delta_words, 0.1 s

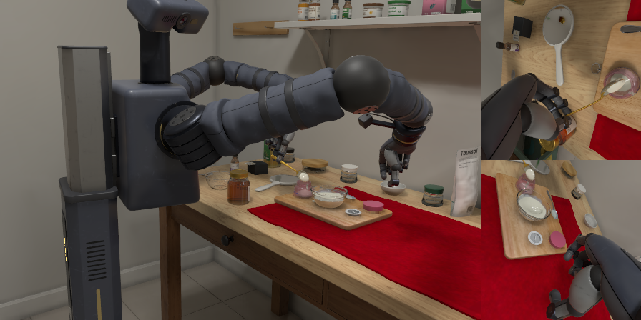R 372 323 1124, 0 100 0, 5 0 100, 34, tips 16 13 110, 15 81 110, 6 44 74, -10 40 66, -22 39 60. L 123 334 1415, -29 86 -41, 8 -41 -91, 0, tips 16 -38 124, 23 -49 123, 5 -49 122, -10 -40 66, -21 -39 60. Base. Camera 1230, 0 23 97, 100 -2 0

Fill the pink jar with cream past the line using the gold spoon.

R left 1 close 1t500500500i500500500m500500500r499500500l500500500 L right 6 up 7 near 3 tipaway 14 cw 9 tipleft 3 open 1t501475489i496512494m500508496r500500499l500500500
